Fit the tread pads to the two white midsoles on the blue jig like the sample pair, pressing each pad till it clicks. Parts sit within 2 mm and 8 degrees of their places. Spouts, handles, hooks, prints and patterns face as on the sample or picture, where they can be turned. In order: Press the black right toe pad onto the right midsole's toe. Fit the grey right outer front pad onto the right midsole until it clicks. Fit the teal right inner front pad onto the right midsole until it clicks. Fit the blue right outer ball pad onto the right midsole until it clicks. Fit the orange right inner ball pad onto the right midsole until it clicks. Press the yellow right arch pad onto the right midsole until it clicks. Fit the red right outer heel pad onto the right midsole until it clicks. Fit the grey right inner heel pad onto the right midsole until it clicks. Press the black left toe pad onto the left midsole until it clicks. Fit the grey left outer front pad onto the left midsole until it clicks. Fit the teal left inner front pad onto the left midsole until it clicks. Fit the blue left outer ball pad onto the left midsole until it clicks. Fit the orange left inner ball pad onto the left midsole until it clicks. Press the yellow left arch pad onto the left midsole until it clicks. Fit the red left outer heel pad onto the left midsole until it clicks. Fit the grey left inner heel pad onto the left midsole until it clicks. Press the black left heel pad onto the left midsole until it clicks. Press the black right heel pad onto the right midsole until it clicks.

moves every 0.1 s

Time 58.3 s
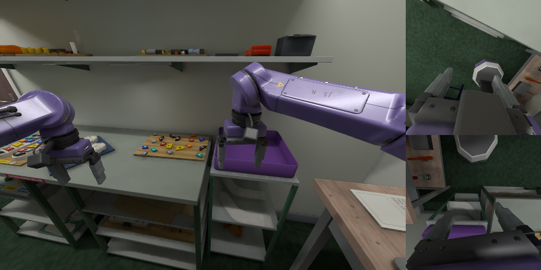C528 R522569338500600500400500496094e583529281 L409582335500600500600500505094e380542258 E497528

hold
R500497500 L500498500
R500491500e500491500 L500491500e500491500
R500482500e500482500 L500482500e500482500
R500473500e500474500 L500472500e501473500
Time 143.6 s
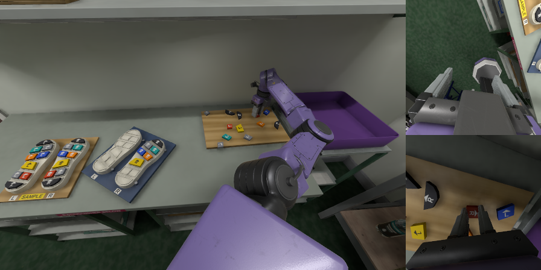C549 R572640415500600500585500553024e583591332 L360575230500600500558500581094e403536159 E446548

R497479498500499500500
R491468495500498500500
R478462487500497500500
R462464478500495499500
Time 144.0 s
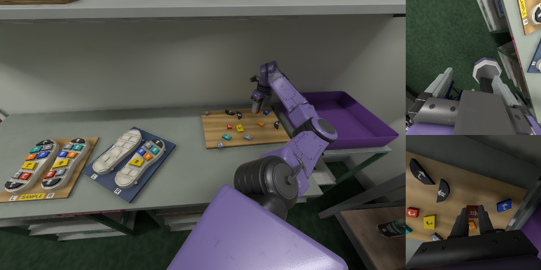C549 R568630413500600500584500555024e584589332 L360575230500600500558500581094e402536159 E446548

R446474468500493499500
R435485461499491500500
R428494457499490501500
R425498455499489501500
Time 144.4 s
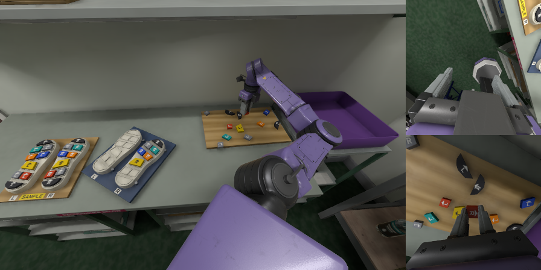C549 R548625401501600501578499563024e586589329 L360575230500600500558500581094e403536159 E446548

R424500454499489501500
R424500454499489501500
R423501454499489501500
R423500454499490501500
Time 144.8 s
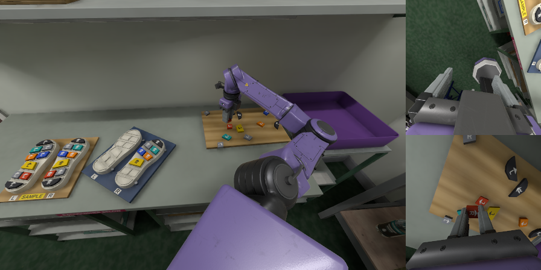C549 R523625387500600501570499572024e584590331 L360575230500600500558500581094e403536159 E446548

R423500454499490501500
R424500454500490501500
R424500454500489500500
R424500454500489501500
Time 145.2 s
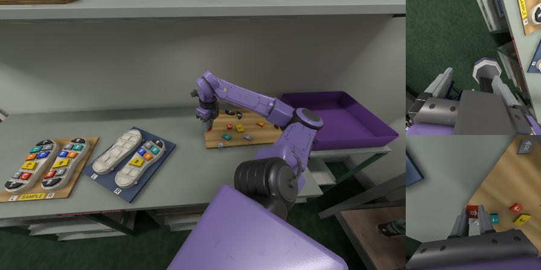C549 R499625372501600501561499579024e577586340 L360575230500600500558500581094e403536159 E446548

R424500455499489501500
R424500455499490501500
R424500455499490501500
R424500454499490501500
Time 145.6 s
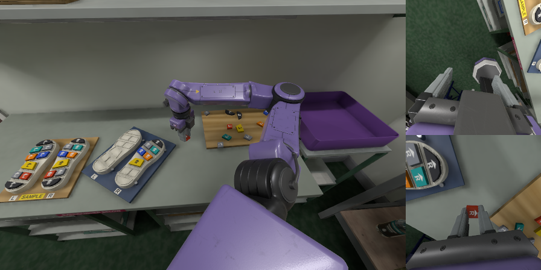C549 R474625358501600501551499586024e560571352 L360575230500600500558500581094e403536159 E446548

R424501454499490501500
R423501454499489501500
R423501454499489502500
R423500454500489502500
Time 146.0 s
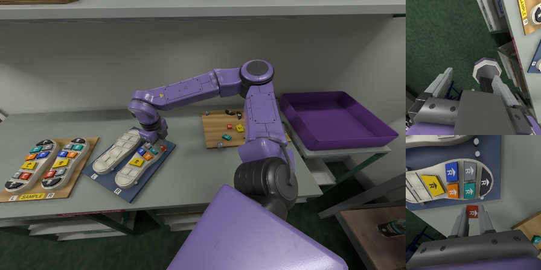C549 R450625344501600500540499592024e535556356 L360575230500600500558500581094e403536159 E446548

R425500455500490502500e419490492
R429500457500491501500
R437501462499492501500
R448502469499493501500
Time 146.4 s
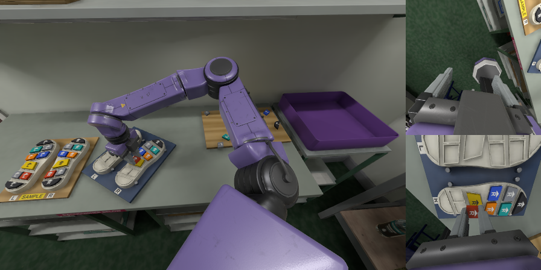C549 R429625331501600501531499595024e509553353 L360576230500600500558500581094e403536159 E446548

R462504478499495502500
R475507486500497502500
R487509493
R494509497
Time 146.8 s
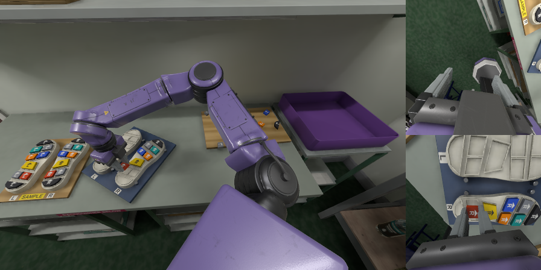C549 R420627326500600500527500596024e499554350 L360575230500600500558500581094e403536159 E446548

R498507499
R499506500
hold
R500502500
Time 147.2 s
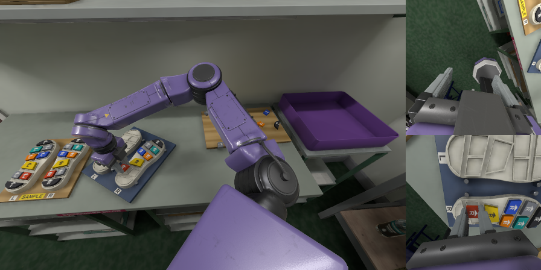C549 R420629326500600500527500596025e498555349 L360575230500600500558500581094e403536159 E446548

R500501500
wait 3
R500503501
R501506501
R501509501
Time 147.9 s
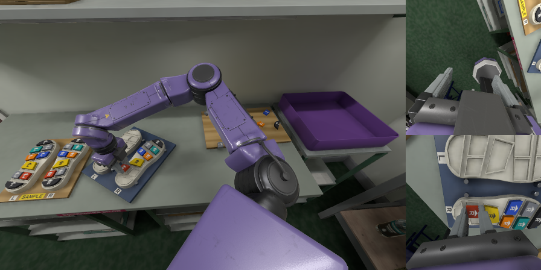C549 R420630326500600500527500596025e498556350 L360575230500600500558500581094e403536159 E446548

R501510500
R500511500
R500511500
R499512501
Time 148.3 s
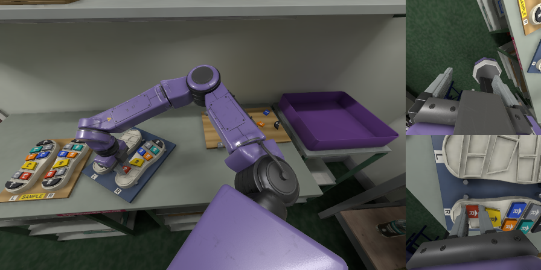C549 R420633326499600500527500596025e498557350 L360575230500600500558500581094e403536159 E446548

R500514501
R500517501
R500519502
hold
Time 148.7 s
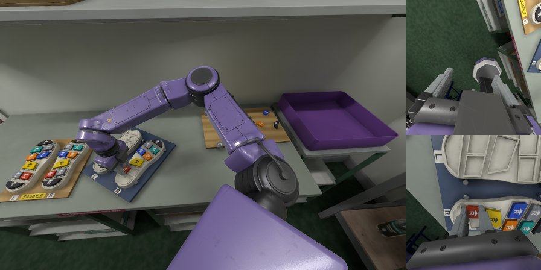C548 R419634326499600501527500596025e496558351 L360575230500600501558500581094e402536160 E446548

hold
hold
R500518502
hold
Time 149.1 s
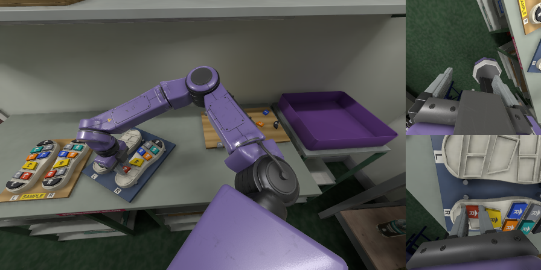C548 R419634327499600501527500596025e496558351 L360575230500600501558500581094e402536160 E446548

hold
R501511501
R501504501
R501501501
R501500500500500499510
